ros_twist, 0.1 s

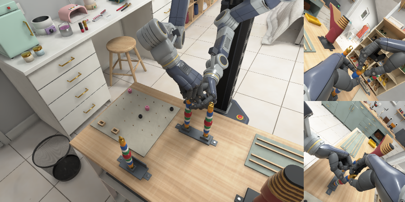R 559 47 193, 0 0 -100, -7 100 0, 9, tips 14 34 125, 24 58 126, 6 59 126, -10 40 63, -21 39 57. L 556 49 155, 85 -50 -17, -51 -86 0, 5, tips 15 -34 124, 15 -63 125, 7 -45 63, -10 -43 56, -22 -42 51. Base. Camera 992 237 652, -55 -45 -71, -55 83 -9

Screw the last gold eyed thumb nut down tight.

right_twist: {linear: {x: 0.001, y: 0.003, z: -0.008}, angular: {x: -0.01, y: 0.01, z: -1.78}}
right_gripper: {position: 0.000}
right_thumb: {thumb_x: 0.000, thumb_y: 0.000, thumb_z: 0.000}
right_index: {index_x: 0.000, index_y: 0.000, index_z: 0.000}
right_middle: {middle_x: 0.001, middle_y: -0.006, middle_z: -0.009}
right_ring: {ring_x: 0.000, ring_y: 0.000, ring_z: -0.023}
right_little: {little_x: 0.005, little_y: 0.010, little_z: -0.012}
left_twist: {linear: {x: 0.000, y: 0.000, z: 0.000}, angular: {x: 0.00, y: 0.00, z: 0.00}}
left_gripper: {position: 0.000}
left_thumb: {thumb_x: 0.000, thumb_y: 0.000, thumb_z: 0.000}
left_index: {index_x: 0.000, index_y: 0.000, index_z: 0.000}
left_middle: {middle_x: 0.000, middle_y: 0.000, middle_z: 0.000}
left_ring: {ring_x: 0.000, ring_y: 0.000, ring_z: 0.000}
left_little: {little_x: 0.000, little_y: 0.000, little_z: 0.000}
cmd_vel: {linear: {x: 0.000, y: 0.000}, angular: {z: 0.00}}
